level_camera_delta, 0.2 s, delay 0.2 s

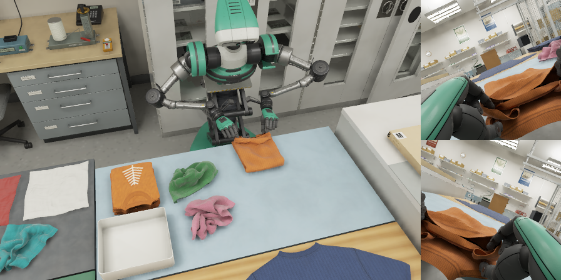R 126 1245 1232, 48 73 -49, 21 -63 -74, 12, tips 15 28 124, 15 66 125, 7 43 74, -10 40 66, -21 39 60. L 273 1248 1274, -13 74 -66, -22 63 75, 12, tips 15 -28 124, 15 -65 125, 7 -44 74, -10 -41 66, -21 -39 60. Base. Camera 2077, 0 71 70, 100 1 0

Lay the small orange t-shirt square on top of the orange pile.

R500500500500500500501t500500500i500500500m500500500r500500499l500500500 L500500500500500500501t500500500i500500500m500500500r500500499l500500500 B485499500
